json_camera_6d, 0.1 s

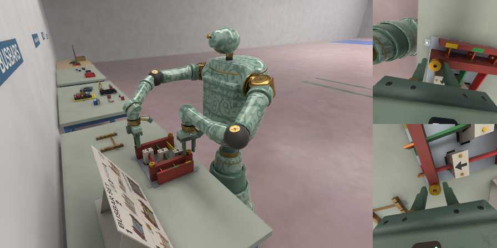R -270 109 1131, 2 90 43, 45 38 -81, 39. L 13 137 1054, 2 90 43, -89 21 -40, 39. Base. Camera 1532, -2 -90 -43
{"right": {"position": [-0.270, 0.109, 1.131], "rotation": [0.893, -0.213, 0.396, 0.450, 0.378, -0.809], "gripper": 0.039}, "left": {"position": [0.013, 0.137, 1.054], "rotation": [0.449, 0.376, -0.810, -0.893, 0.212, -0.396], "gripper": 0.039}, "base": [0.000, 0.000, 0.000]}

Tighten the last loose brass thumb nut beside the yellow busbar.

{"right": {"position": [-0.270, 0.109, 1.131], "rotation": [0.889, -0.217, 0.403, 0.457, 0.376, -0.806], "gripper": 0.039}, "left": {"position": [0.013, 0.138, 1.054], "rotation": [0.457, 0.375, -0.807, -0.889, 0.216, -0.403], "gripper": 0.039}, "base": [0.000, 0.000, 0.000]}
